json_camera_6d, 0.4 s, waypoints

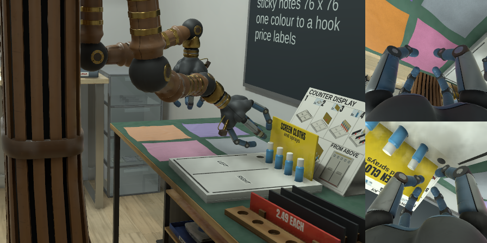R 278 42 1785, 74 59 32, -15 -32 93, 33, tips 0 -20 177, 45 0 179, 0 33 181, -32 0 179. L 24 -73 1960, -4 97 23, 99 2 10, 60, tips 0 40 179, 40 0 179, 0 -40 179, -40 0 179. Base. Camera 548, 4 -97 -23
{"right": {"position": [0.278, 0.042, 1.785], "rotation": [-0.660, 0.738, 0.145, -0.153, -0.321, 0.935], "gripper": 0.033, "thumb": [0.000, -0.020, 0.177], "index": [0.045, 0.000, 0.179], "middle": [0.000, 0.033, 0.181], "ring": [-0.032, 0.000, 0.179]}, "left": {"position": [0.024, -0.073, 1.960], "rotation": [-0.093, -0.229, 0.969, 0.995, 0.018, 0.100], "gripper": 0.060, "thumb": [0.000, 0.040, 0.179], "index": [0.040, 0.000, 0.179], "middle": [0.000, -0.040, 0.179], "ring": [-0.040, 0.000, 0.179]}, "base": [0.000, 0.000, 0.000]}

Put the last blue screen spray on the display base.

{"right": {"position": [0.278, 0.042, 1.785], "rotation": [-0.660, 0.738, 0.145, -0.153, -0.321, 0.935], "gripper": 0.042, "thumb": [0.000, -0.029, 0.178], "index": [0.044, 0.000, 0.179], "middle": [0.000, 0.034, 0.180], "ring": [-0.032, 0.000, 0.178]}, "left": {"position": [0.025, -0.073, 1.960], "rotation": [-0.093, -0.231, 0.969, 0.995, 0.018, 0.100], "gripper": 0.060, "thumb": [0.000, 0.040, 0.179], "index": [0.040, 0.000, 0.179], "middle": [0.000, -0.040, 0.179], "ring": [-0.040, 0.000, 0.179]}, "base": [0.000, 0.000, 0.000]}
